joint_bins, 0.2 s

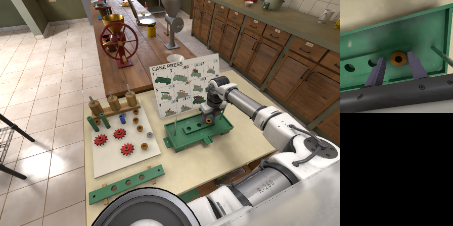R joints 93 91 -100 94 -90 80 1, 611 -393 84, 1 0 -100, 0 -100 0, 46. Torso joints 671. Base. Head -22 49. Camera 243 -29 680, 61 -25 -75, -37 -93 0

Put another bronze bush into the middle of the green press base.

121 128 133 137 127 134 144 108 131 128 128 128 128 128
